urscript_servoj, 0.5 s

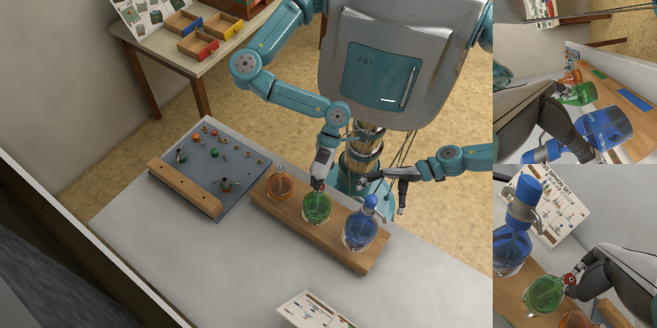R joints 75 20 -103 113 27 -87 104, 418 -33 970, 4 0 -100, 100 -3 4, 12, tips 14 28 124, 15 65 125, 6 45 62. L joints 49 60 -106 120 -52 -21 35, 353 133 914, 80 -16 -57, 20 98 0, 96, tips 15 20 119, 21 -113 120, 4 -114 121. Torso joints 423. Base. Camera 970 132 1896, -46 -35 -82, -50 86 -9
servoj([1.3004, 0.3524, -1.8042, 1.9734, 0.4746, -1.5211, 1.8076]) # right
rq_move(224) # right
set_thumb([0.014, 0.028, 0.124]) # right
set_index([0.015, 0.065, 0.125]) # right
set_middle([0.006, 0.045, 0.062]) # right
servoj([0.8593, 1.0425, -1.8425, 2.0915, -0.9123, -0.3732, 0.6065]) # left
rq_move(0) # left
set_thumb([0.015, 0.020, 0.119]) # left
set_index([0.021, -0.113, 0.120]) # left
set_middle([0.004, -0.114, 0.121]) # left
set_torso([0.423])
set_base([0.000, 0.000, 0.0000])

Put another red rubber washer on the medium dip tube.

servoj([1.2951, 0.3516, -1.8092, 1.9660, 0.4676, -1.5137, 1.8099]) # right
rq_move(255) # right
set_thumb([0.016, 0.034, 0.123]) # right
set_index([0.015, 0.060, 0.124]) # right
set_thumb([0.016, 0.020, 0.120]) # left
set_index([0.022, -0.113, 0.120]) # left
set_middle([0.004, -0.113, 0.121]) # left
set_base([0.000, 0.000, -0.0001])
